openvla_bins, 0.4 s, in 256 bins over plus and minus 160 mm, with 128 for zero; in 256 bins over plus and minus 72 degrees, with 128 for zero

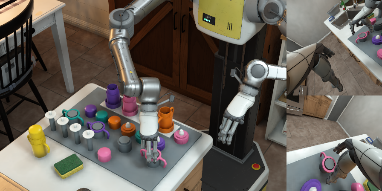R 35 199 1789, 3 78 63, -7 63 -77, 95, tips 10 -5 134, 26 107 136, 7 106 136, -11 44 71. L 316 122 1713, 3 78 63, 63 -50 60, 104, tips 9 10 133, 25 -112 135, 7 -113 135, -11 -113 131. Base. Camera 1366, -3 -78 -63

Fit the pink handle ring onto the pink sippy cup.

129 129 129 128 128 128 234 128 128 128 128 128 128 128 128 128 128 128 128 128 128 128 128 128 128 255 128 128 128 128 128 128 128 128 128 128 128 128 128 128 128
